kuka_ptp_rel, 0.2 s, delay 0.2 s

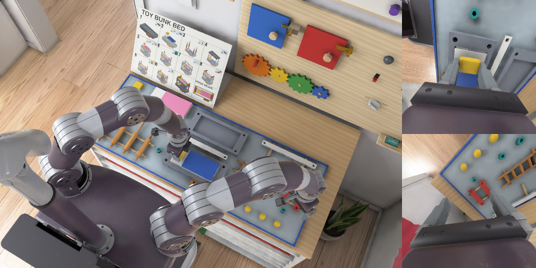R joints 44 35 21 89 0 35 -14, 366 -485 869, 0 0 -100, 50 87 0, 94. L joints -34 32 41 86 0 20 -56, 371 -21 788, 0 0 -100, 100 1 0, 45. Torso joints 683. Base. Camera -105 -379 2188, 38 21 -90, 47 -88 -1

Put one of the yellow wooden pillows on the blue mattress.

L: PTP_REL {A1 -0.04, A2 0.48, A3 0.17, A4 -0.22, A5 0.03, A6 -0.43, A7 0.00}
L: GRIP(33.6)
